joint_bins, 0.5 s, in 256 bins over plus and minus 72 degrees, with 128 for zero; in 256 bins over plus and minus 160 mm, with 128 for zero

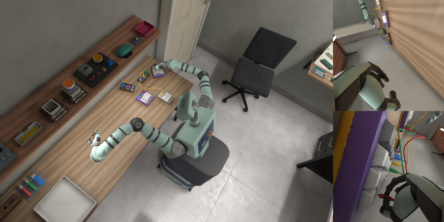R joints 62 76 -40 79 132 -27 -105, 739 -370 48, 86 -12 -49, 20 97 12, 0, tips 14 30 90, 19 46 92, 5 38 52. L joints 135 33 114 83 -5 -138 -126, 633 480 211, 85 13 -51, -16 99 -2, 14, tips 14 -21 91, 15 -58 91, 5 -37 62. Torso joints 98. Base. Camera 77 670 1533, 17 -44 -88, -82 -56 12

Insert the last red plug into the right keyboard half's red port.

126 126 130 126 128 128 125 1 128 132 125 129 123 124 128 128 128 128 128 128 128 128 128 128 43 128 128 128 128 128 128 128 128 128 128 128 128 128
